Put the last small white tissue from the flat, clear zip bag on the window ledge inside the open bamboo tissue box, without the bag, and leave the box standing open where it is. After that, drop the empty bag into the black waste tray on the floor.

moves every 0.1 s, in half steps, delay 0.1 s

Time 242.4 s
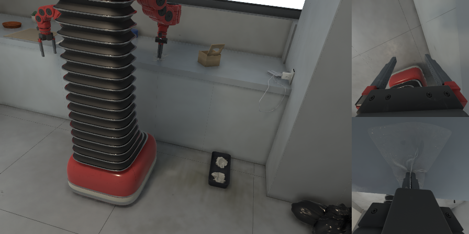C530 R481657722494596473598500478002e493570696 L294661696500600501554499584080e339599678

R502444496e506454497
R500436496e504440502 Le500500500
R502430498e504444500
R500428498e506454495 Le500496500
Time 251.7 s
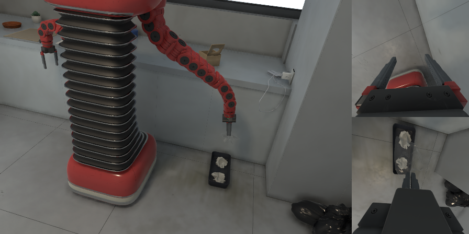C530 R604736600517599500597483483002e556635596 L294685696500600501554499584080e339622677

R500542500e500542500 L500542500e500544500
R500542498e504538498 L500540500e500542502
R500544498e498546500 L500544498e500546500
R500544500e496550502 L500544498e500546500
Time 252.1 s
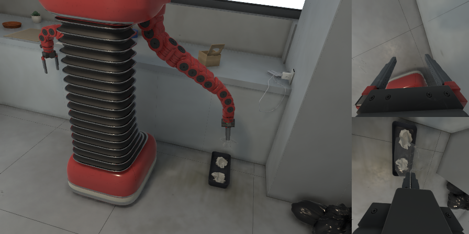C530 R604745599517599500597483483002e556643596 L294694696500600501554499584080e339631677

R500542500e498548502 L500544500e500546500
R500538500e504536498 L498540500e500542500
R500542500e500544500 L498542498e500544500
R500544500e500544500 L500544498e500544500
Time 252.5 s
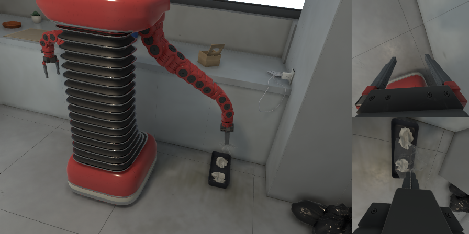C530 R604753600517599500597483483002e556652596 L294702696500600501554499584080e339639677

R500544500e502544500 L500544500e500546500
R500544498e498548500 L500546500e500546500
R500542498e500546500 L500544498e500546500
R500542500e500544500 L500542498e500544500
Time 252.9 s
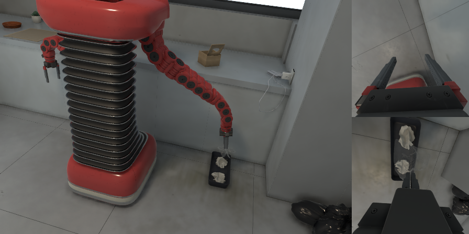C530 R604762599517599500597483483002e556661596 L294711696500600501554499584080e339648677

R500544500e500544500 L500542500e500544500
R500544500e502544500 L500544500e500546500
R500544500e500546500 L500544500e500546500
R500542500e502542498 L500544500e500546500
